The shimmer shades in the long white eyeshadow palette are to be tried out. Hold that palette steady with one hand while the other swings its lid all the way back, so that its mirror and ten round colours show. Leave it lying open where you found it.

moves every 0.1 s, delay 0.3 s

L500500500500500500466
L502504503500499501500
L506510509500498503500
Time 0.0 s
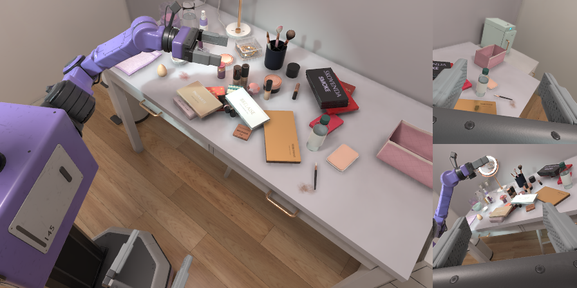C554 R474633291532507594588533467094e388624190 L504622418597510479480490403094e384664447

L511521517501497506500
L517531526501495509500
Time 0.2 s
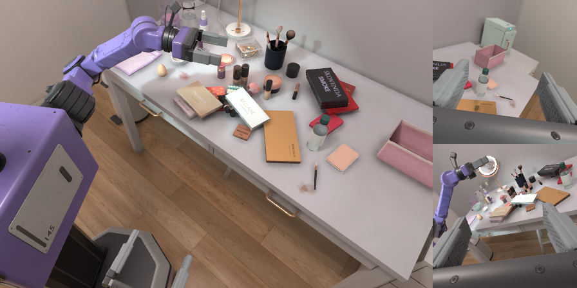C554 R474633291532507594588533467094e388624190 L504622418597510479480490403074e384664447

L522540534501493511500
L526546540501492513500
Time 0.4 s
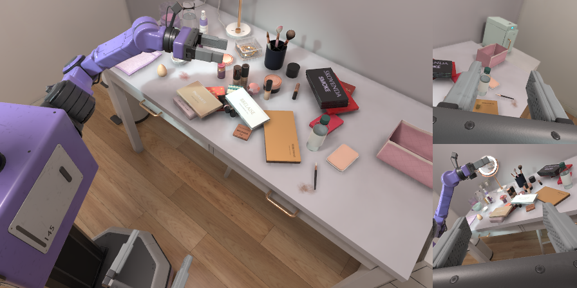C554 R474633291532507594588533467094e388624190 L505624419597511480481490402060e384664447

L528551543501491514500
L528553545502491515500
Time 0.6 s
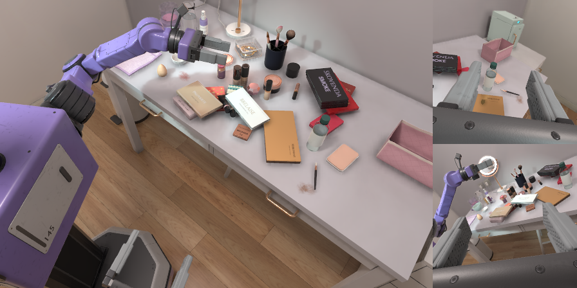C554 R474633291532507594588533467094e388624190 L508629424597517483484489402060e384663448

L528554545502490515500
L528553545502490515500
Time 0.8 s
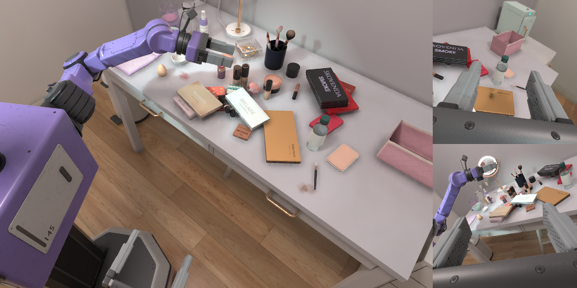C554 R474633291532507594588533467094e388624190 L513637430596524487490489401060e385661449

L528553545502490515500
L528553545501490515500
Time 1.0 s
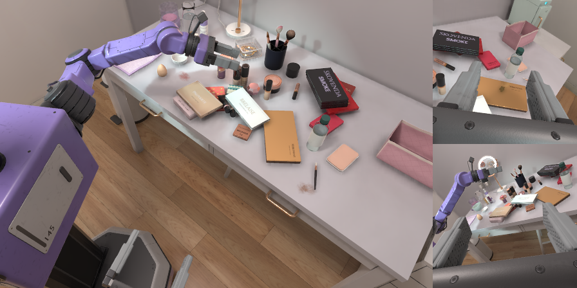C554 R474633291532507594588533467094e388624190 L518646438594532492495489401060e387659450

L528553545502490515500
L528554544502490515500
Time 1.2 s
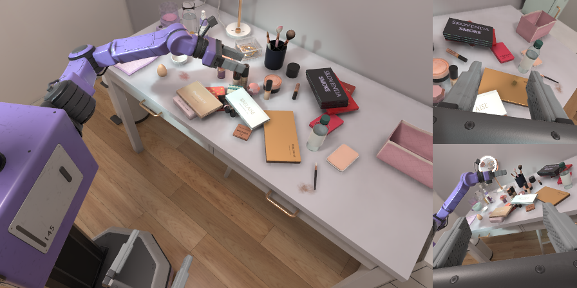C554 R474633291532507594588533467094e388624190 L522655445592540498502490401060e390656452

L528553541502491515500
L527552539502491514500
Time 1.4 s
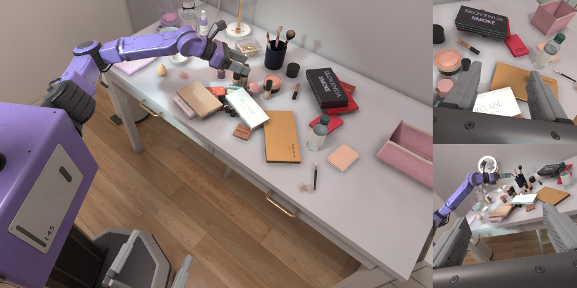C554 R474633291532507594588533467094e388624190 L527663452588547503508491401060e395653453

L527549533501491513500
L527547527501491513500
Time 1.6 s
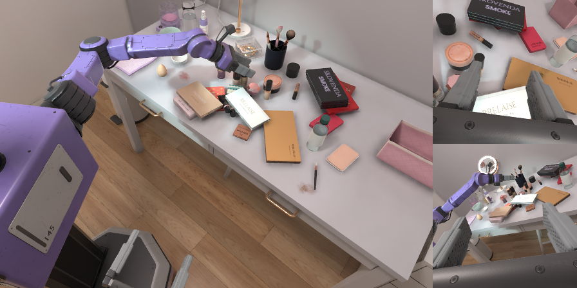C554 R474633291532507594588533467094e388624190 L532672460583555508514493401060e401650454

L525540519501493511500
L520531512501494508500
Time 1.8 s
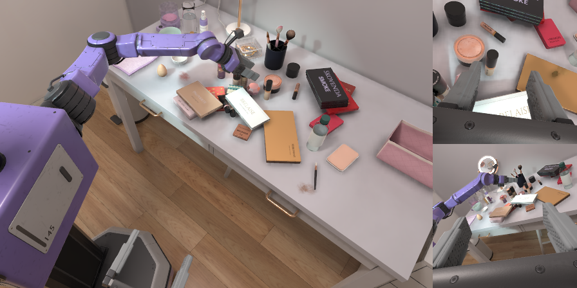C554 R474633291532507594588533467094e388624190 L536681466578561512519495402060e408646455

L514519507501496505500
hold
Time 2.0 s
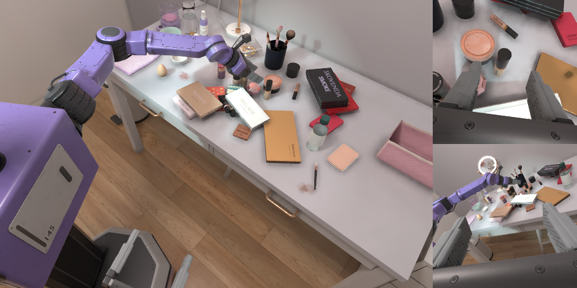C554 R474633291532507594588533467094e388624190 L541689470573567516524497403060e415642455

L503503501
hold
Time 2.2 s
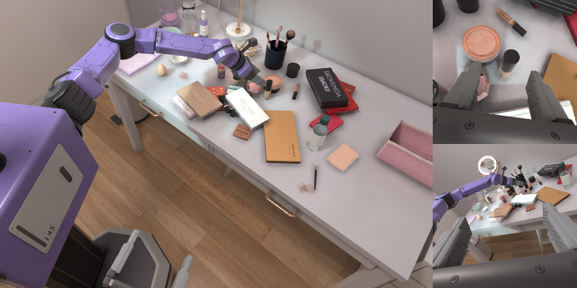C554 R474633291532507594588533467094e388624190 L544694472569570518527499404060e423638453

hold
hold
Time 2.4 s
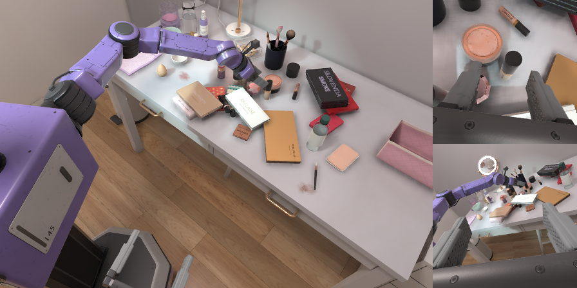C554 R474633291532507594588533467094e388624190 L545695473568571519528500404060e427637452

L505505499500500500497
L511511498500500500497
L517517497500500500497
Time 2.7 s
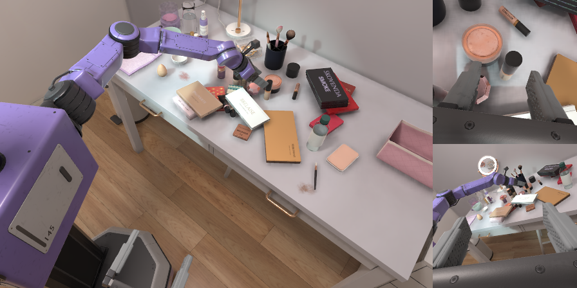C554 R474633291532507594588533467094e388624190 L545696473568571520528500404060e427636452

L521520497
L520520499500500500497
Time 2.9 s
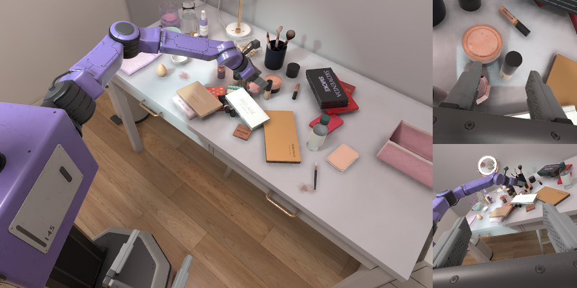C554 R474633291532507594588533467094e388624190 L546696473568571520528500404057e427636452

L518519501
L516516503500500500497
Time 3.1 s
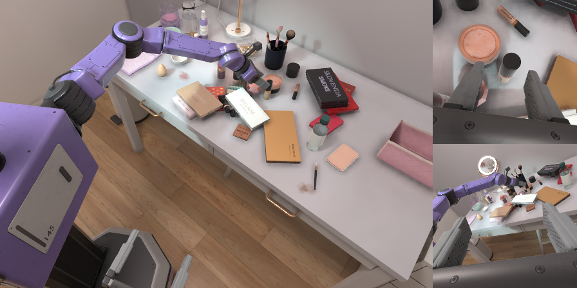C554 R474633291532507594588533467094e388624190 L548698472568571520528500404054e431635450

L513514503
L509509502
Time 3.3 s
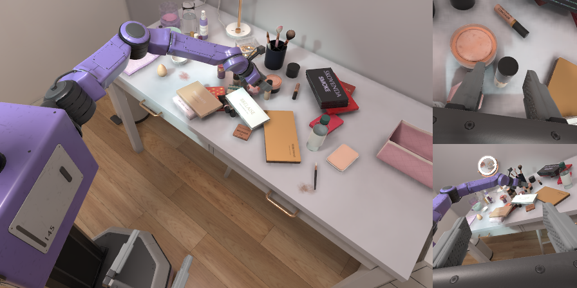C554 R474633291532507594588533467094e388624190 L552702472568571519528500404051e436635448

L505505501
hold
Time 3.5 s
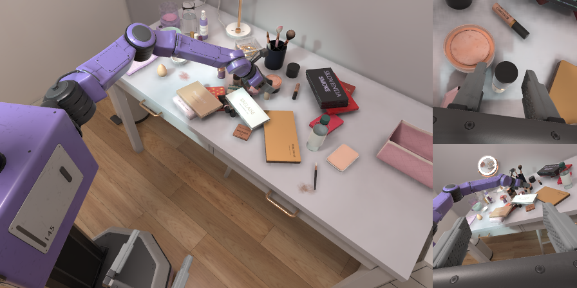C554 R474633291532507594588533467094e388624190 L554705472568571519528499404048e440635446

L500500500501500500497
L500499500500500500497
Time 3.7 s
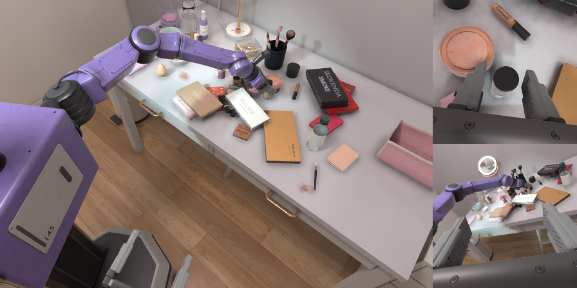C554 R474633291532507594588533467094e388624190 L556707473568571519528499404048e443636444

L500500500500500500497
hold
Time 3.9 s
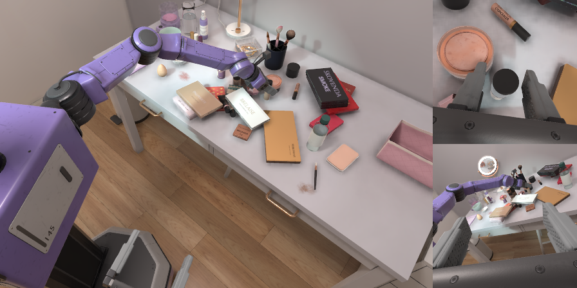C554 R474633291532507594588533467094e388624190 L557707473568571519528499404048e444636444

L499500500500500500497
hold
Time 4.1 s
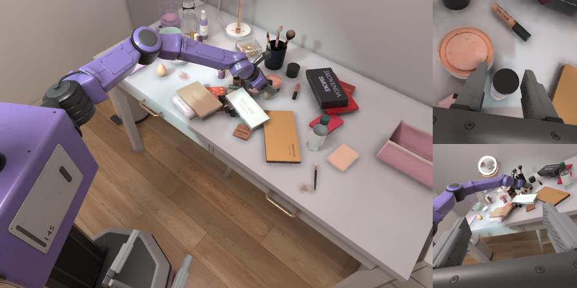C554 R474633291532507594588533467094e388624190 L557707473568571520528500404045e444636444

L500499500500500500497
L500500500
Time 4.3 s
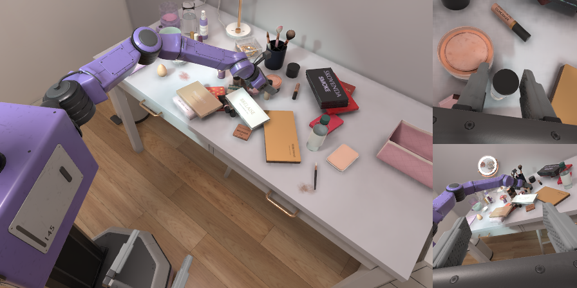C554 R474633291532507594588533467094e388624190 L557707473568571520528500404042e444636444

L500500500500500500497
hold
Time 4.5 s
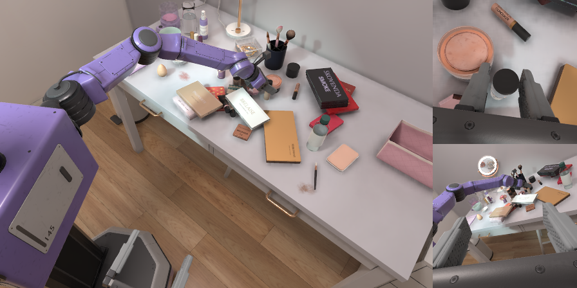C554 R474633291532507594588533467094e388624190 L557707473568571520528500404039e444636444

L500500500500500500497
hold
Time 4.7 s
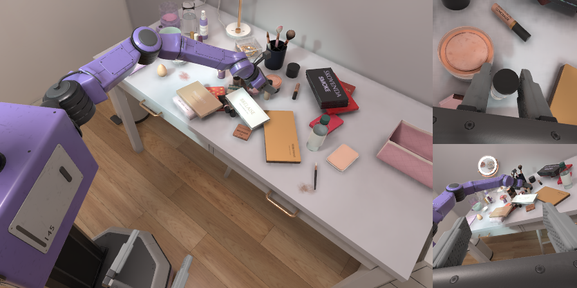C554 R474633291532507594588533467094e388624190 L557707473568571520528500404036e444636444

L500500500500500500497
hold
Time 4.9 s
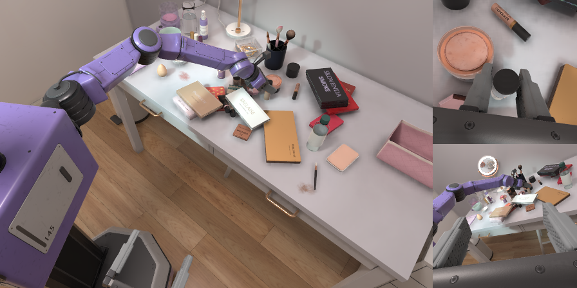C554 R474633291532507594588533467094e388624190 L557707473568571520528500404033e444636444

L500500500500500500497
hold
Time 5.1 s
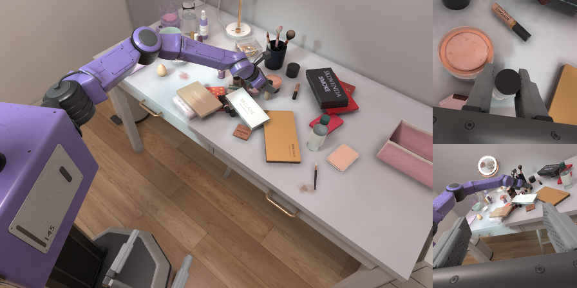C554 R474633291532507594588533467094e388624190 L557707473568571520528500404030e444636444

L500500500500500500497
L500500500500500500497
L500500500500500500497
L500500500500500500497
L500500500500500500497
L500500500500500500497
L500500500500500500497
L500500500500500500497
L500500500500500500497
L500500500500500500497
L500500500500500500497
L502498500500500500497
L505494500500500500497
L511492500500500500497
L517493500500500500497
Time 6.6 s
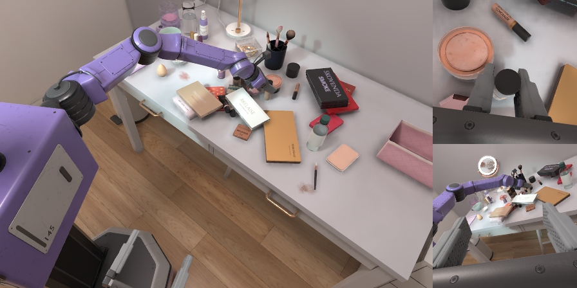C554 R474633291532507594588533467094e388624190 L557707473568571520528500404029e444636444

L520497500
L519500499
